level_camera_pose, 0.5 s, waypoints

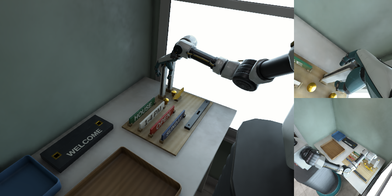R 107 540 968, 0 100 0, -83 1 56, 43, tips 15 18 124, 24 76 125, 6 76 125, -10 40 66, -22 39 60. Base. Camera 698, 2 58 81, 100 -3 0
R527635492500600500417501556043t500500500i500500500m500500500r500500500l500500500 B500500500

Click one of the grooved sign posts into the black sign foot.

R527635492501600500417501556017t502515500i498489501m498487501
